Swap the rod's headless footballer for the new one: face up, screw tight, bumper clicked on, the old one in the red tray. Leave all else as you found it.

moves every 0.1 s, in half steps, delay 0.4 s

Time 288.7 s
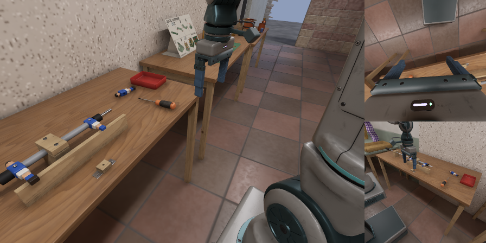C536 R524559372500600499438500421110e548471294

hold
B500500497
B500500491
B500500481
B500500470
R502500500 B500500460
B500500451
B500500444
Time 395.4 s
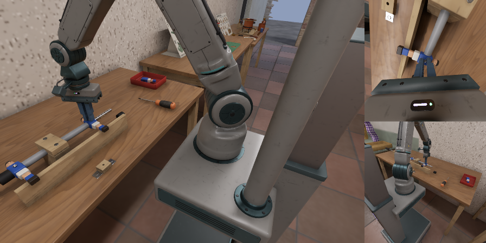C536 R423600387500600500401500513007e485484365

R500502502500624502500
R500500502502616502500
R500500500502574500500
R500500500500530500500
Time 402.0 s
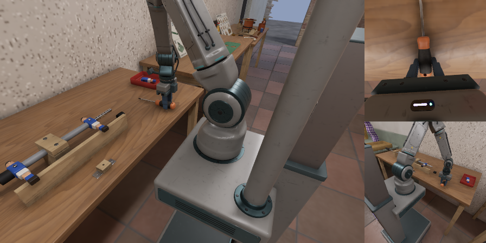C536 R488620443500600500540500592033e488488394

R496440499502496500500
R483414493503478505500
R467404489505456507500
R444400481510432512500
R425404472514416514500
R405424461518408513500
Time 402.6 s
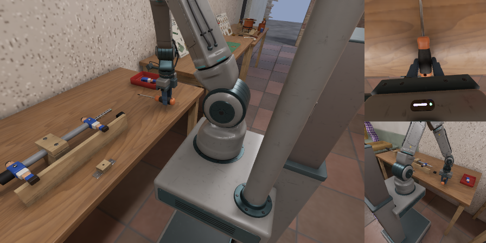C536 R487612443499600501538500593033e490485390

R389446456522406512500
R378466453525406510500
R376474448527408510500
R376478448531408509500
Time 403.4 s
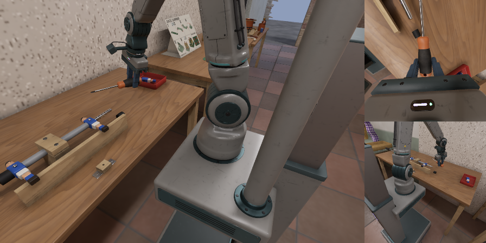C536 R450585429476596513431474567033e513473373

R377478446546416501500
R377478446549416499500
R379478447551418498500
R378478449555422496500
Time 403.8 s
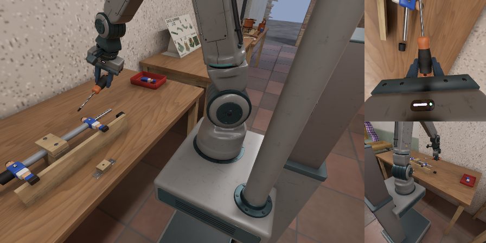C536 R425580418463591520408462503033e507474370

R385482446555426496500
R418502445545442495500
R462528445531462497500
R511548455516482499500
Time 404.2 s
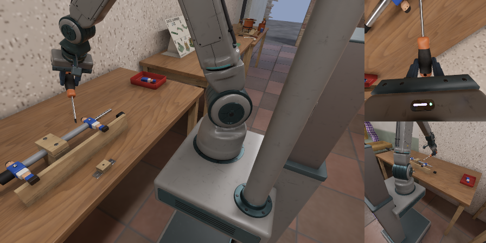C536 R399576408451583526425475439033e498478367

R542552464504494499500
R553528474495500491500
R550498479491502482500
R543476482488502476500
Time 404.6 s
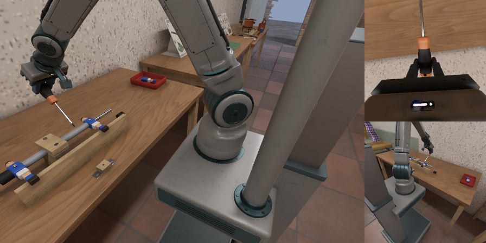C536 R385578397443577530453499412033e488482359

R542470480485500469500
R539468482481500465500
R542470480480500462500
R546474475480500462500
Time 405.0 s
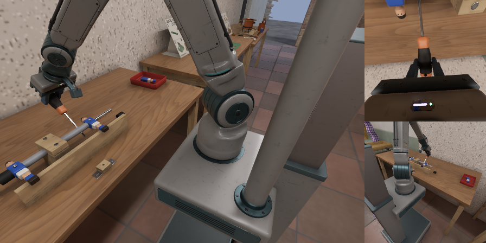C536 R396582391451583526453500412033e493480358

R549476473480500462494
R546482475481500465500
R544488477483500467500
R540492480485500469500
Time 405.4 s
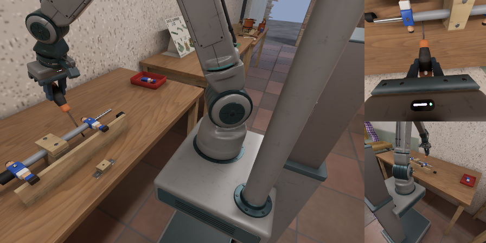C536 R403576387470594516453500412032e496478364

R533494483488500476500
R520496491492500485500
R511498496
hold
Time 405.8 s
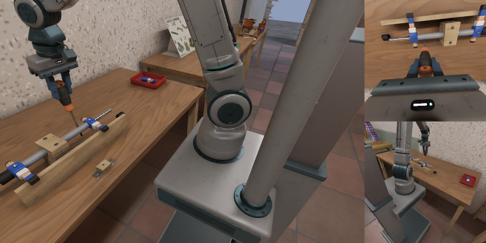C536 R412573382491600504453500412032e496478366

hold
R495476503498496498490
R491454505498488498500
R491452505500456498500
R495464503500420500500
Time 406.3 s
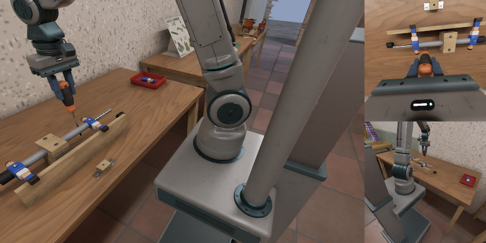C536 R416572380499600500453500412031e495479367

R498470502500402502500
R500472502500400502500
R506474501502400500500
R512480500502400500500
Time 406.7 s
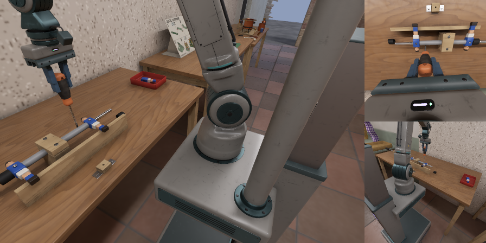C536 R414565381501600500473500404031e496478368

R520486499500402500500
R524492500500410500500
R518498499500432500500
R512500500500454500500
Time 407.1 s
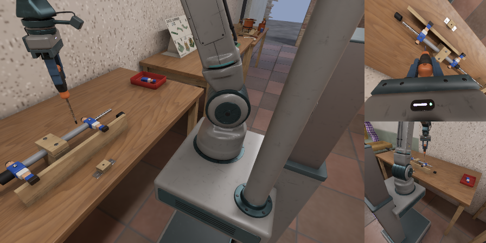C536 R415560381500600500535500406031e498478370

R506500499500476500500
hold
hold
hold
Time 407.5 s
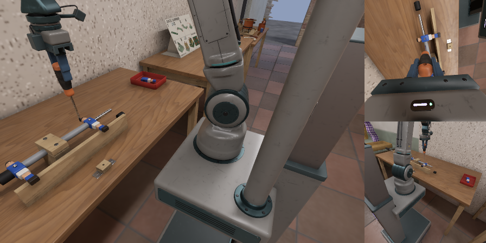C536 R419558381500600500583500444031e502476371

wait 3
R508502513
R514506526
R517506531
R514506525
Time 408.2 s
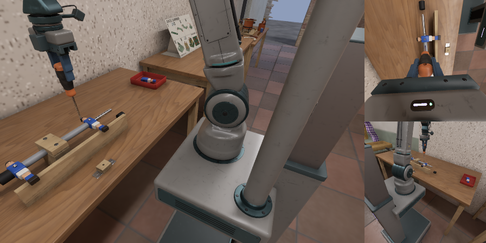C536 R420558381501600500588499453031e503476371

R510504514
hold
hold
hold
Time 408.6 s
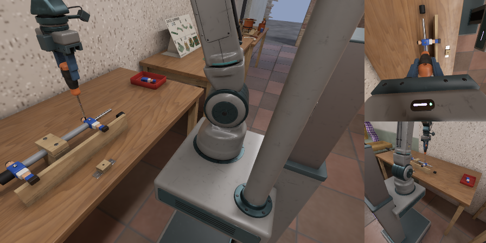C536 R422559385500600500588500453031e504475372

hold
R500502500
R500504500
R500506500
R500508500
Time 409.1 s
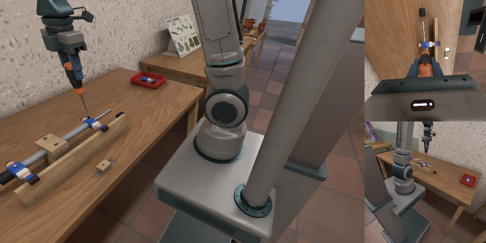C536 R423560387501600500588499453031e505475372

R500510498
R500512500
hold
hold
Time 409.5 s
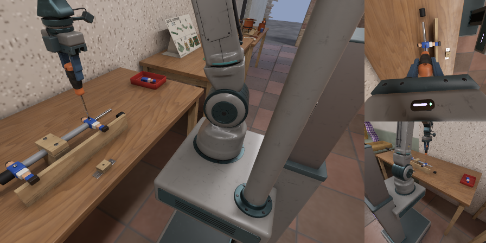C536 R423560387500600500588500453031e505475372

hold
R498512500500504500500
R498512500500524500500
R498512500498548500500
R498512502498562500500
R498514500498564500500
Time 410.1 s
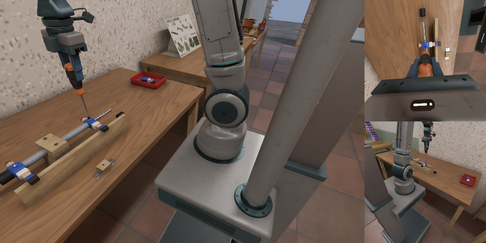C536 R423560387500600500588500453031e505475372

R498514500498564500500
R500514500498562500500
R500514500498562500500
R500514500498564500500
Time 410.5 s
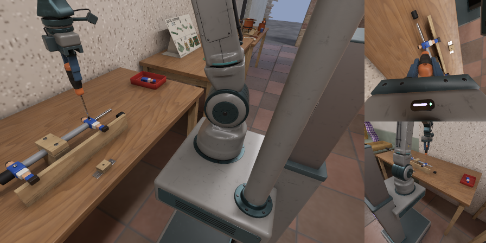C536 R423560387500600500568500427031e505475372

R500512502498564500500
R498512500498564500500
R498514500498564500500
R500514500498564500500
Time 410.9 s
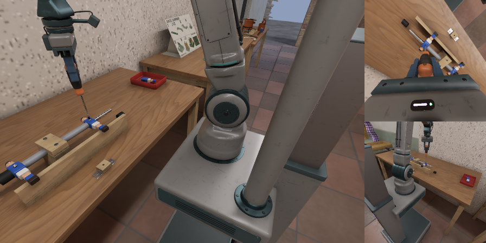C536 R423561387500600500530500405031e504475371

R500514500498564500500
R500514500498566500500
R500514500498566500500
R500514500498566500500
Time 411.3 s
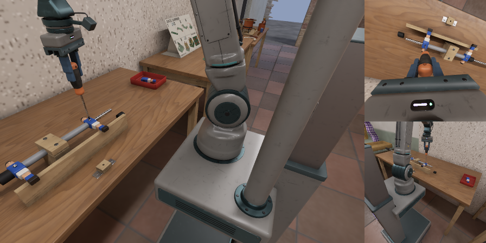C536 R423561387500600501486501401031e504475370

R500514500498566500500
R500514500498564502500
R500514500498550502500
R498514500498534500500
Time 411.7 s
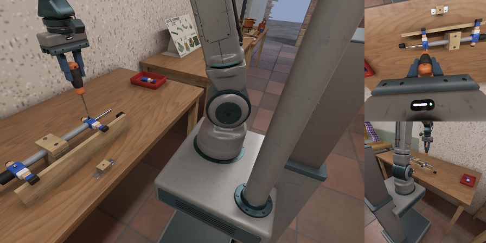C536 R423561388500600501444501417031e504475369

R498514500498526500500
R498514500498526500500
R500514500498526502500
R498514500498526502500
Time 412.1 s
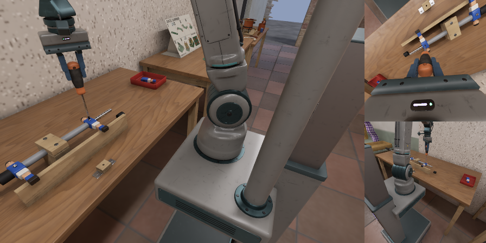C536 R423561388500600501417500444031e504475368

R498514500500526500500
R498514500500526500500
R498514500498526502500
R500514500498526502500
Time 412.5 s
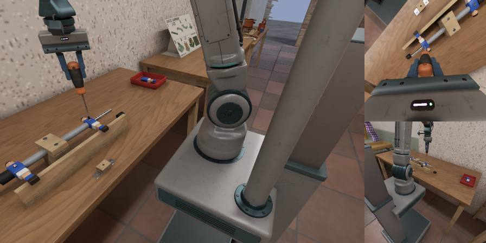C536 R423561388500600500411500455031e504475368

R498514500498526500500
R498514500500528500500
R498514500500528500500
R500514500498526502500
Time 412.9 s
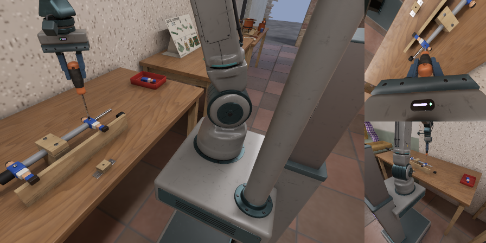C536 R424561388500600500404500470031e504475368

R500514500498526502500
R498514500498528502500
R498514500498528500500
R498514500498528500500
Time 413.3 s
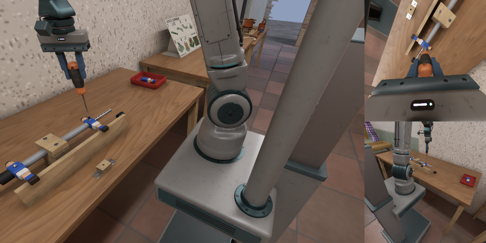C536 R423561388500600501401500483031e504475367

R498514500500528500500
R500514500500528502500
R500514500498528502500
R498514500498528500500
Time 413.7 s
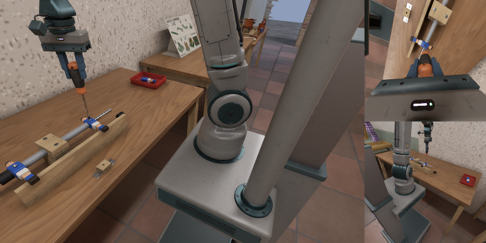C536 R424561388500600500400500498031e504475367

R498514500498528500500
R498514500498528500500
R500514500498528502500
R498500500500500500500
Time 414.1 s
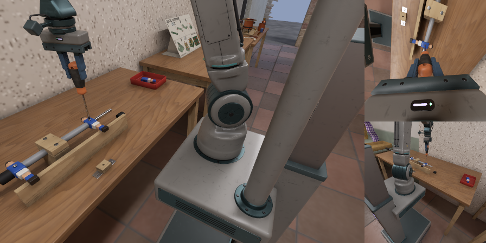C536 R424561388500600501401500513031e504475367

hold
hold
hold
hold
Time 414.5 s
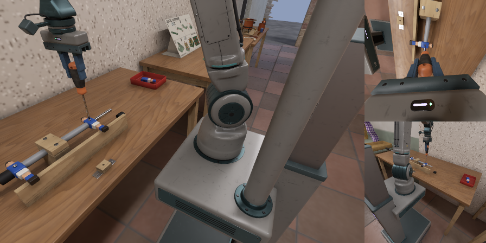C536 R424561388500600501403500526031e504475367

R500498502500500500504
R500482502500504502500
R503466507501512504500
R521468532503534509500
R543486563504556515500
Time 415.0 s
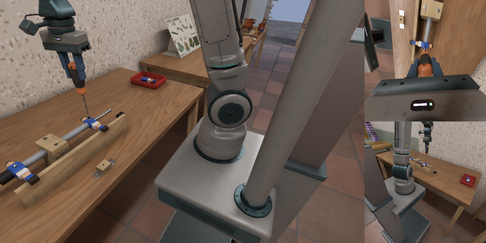C536 R424561388501600501402500522031e504475367

R561508590501572518500
R569522602499578522500
R571528604496582524500
R571528606496582524500
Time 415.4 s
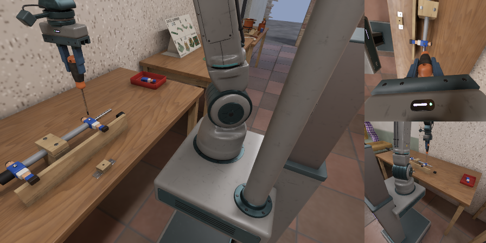C536 R425556390498600502405497532031e508474367

R572528606494580525500
R572530606490580525500
R572530606488580526500
R571530606486578528500
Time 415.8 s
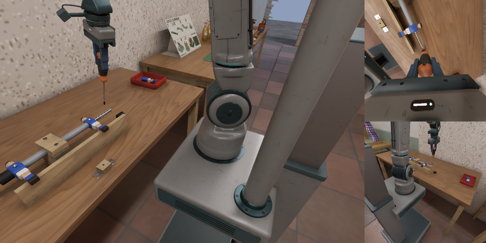C536 R438559410485599506438485577031e521471369

R567532600484572528500
R561534588484564524500
R541538563489542517500
R522542540495522507500
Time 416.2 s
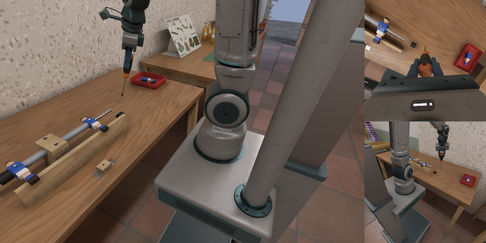C536 R453566432472595512493485599031e527471371

R507546521
R500550512
R501550506
R508548501499500496500
